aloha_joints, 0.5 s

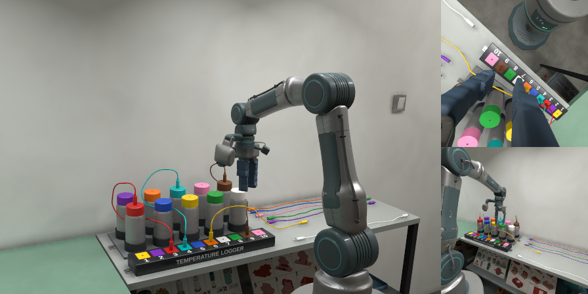R joints 10 10 103 3 74 -22, 471 -63 225, -10 6 -99, -20 98 8, 38. Torso joints 18. Base. Camera -544 979 691, 72 -66 -22, -67 -74 3
[0.168, 0.169, 1.791, 0.048, 1.286, -0.386, 0.42, 0.018, 0.000, 0.000, 0.000]

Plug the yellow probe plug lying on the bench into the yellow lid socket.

[0.296, 0.321, 1.619, -0.273, 1.530, -0.876, 0.42, 0.018, 0.000, 0.000, 0.000]
